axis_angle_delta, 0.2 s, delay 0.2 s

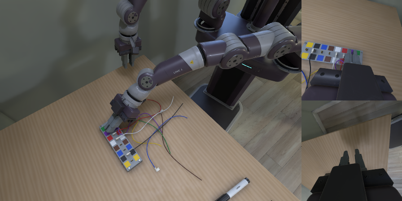R 472 -321 871, 13 -4 -99, -95 29 -14, 22. L 720 -165 841, 76 -14 -63, -19 -98 0, 5. Camera 811 126 1423, -40 -37 -84, -67 74 -1

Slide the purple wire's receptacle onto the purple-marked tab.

right position: 0.1 0.0 0.0; rotation: 0.11 0.99 -0.07 0.1
left position: -0.2 0.4 -2.2; rotation: 0.27 0.96 -0.03 2.4; gripper: 0.0
